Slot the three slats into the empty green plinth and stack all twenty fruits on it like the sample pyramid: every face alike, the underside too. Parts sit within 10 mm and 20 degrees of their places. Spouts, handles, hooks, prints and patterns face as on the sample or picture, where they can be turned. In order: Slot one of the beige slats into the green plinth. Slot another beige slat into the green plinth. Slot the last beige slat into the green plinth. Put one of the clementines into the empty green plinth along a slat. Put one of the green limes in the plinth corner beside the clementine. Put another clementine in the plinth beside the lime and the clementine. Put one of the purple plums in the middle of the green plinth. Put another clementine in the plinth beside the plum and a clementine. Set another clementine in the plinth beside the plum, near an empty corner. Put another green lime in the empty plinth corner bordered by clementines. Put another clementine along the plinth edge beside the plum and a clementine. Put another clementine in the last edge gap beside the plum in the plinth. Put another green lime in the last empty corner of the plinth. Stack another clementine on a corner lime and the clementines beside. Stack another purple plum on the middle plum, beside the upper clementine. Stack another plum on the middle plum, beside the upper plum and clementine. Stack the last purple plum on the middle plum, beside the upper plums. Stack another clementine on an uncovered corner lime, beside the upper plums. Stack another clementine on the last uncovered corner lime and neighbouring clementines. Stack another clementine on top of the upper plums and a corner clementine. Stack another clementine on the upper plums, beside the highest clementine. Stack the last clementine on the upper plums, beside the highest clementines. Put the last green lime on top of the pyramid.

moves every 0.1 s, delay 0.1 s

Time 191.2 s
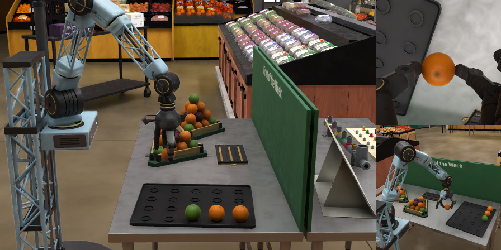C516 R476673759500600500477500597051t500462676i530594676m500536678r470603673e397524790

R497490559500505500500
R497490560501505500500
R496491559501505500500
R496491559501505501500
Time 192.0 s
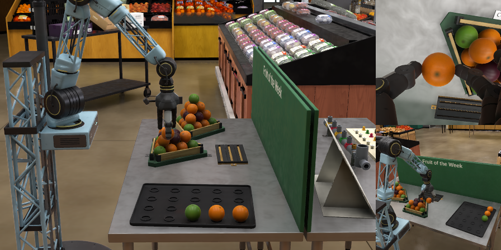C516 R474666804500600499491501600051t500462676i530594676m500536678r470603673e391518809

R497490559501504500500
R497491559501503500500
R496493556501502500500
R497497551
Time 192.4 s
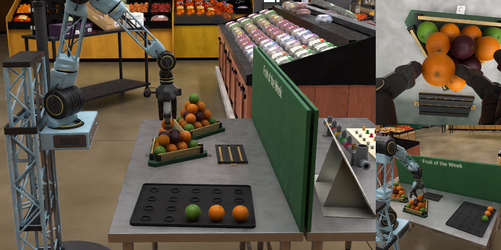C516 R473663831500600499497501600051t500462676i530594676m500536678r470603673e388516818

R498503543
R498508534501500501500
R499515521
R500519509
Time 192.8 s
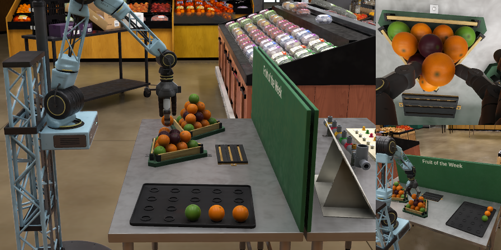C516 R473666845499600499498501600051t500462676i530594676m500536678r470603673e392518820

R500517501
R500510499
R499504500
hold
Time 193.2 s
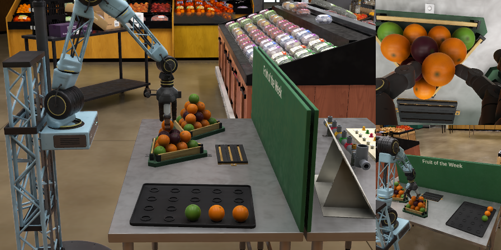C516 R473671846499600500498500600051t500462676i530594676m500536678r470603673e396519819

hold
Rt500505499m500493499r500504498
R500499500t500502500m500498500r500501499
Rt500499500m500501500r500499500
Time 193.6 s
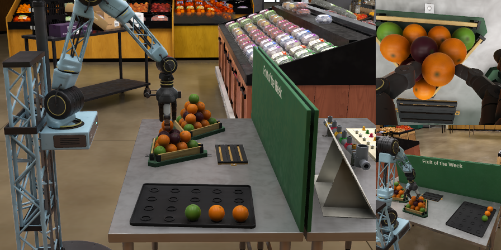C516 R473671846499600500498500600052t500461676i530594676m500536678r470605672e396519819

R500498500r500499501
R500494500t500499500m500501500
R500489499t500499500
R501479497t500497500i500504498m500503500r500502499
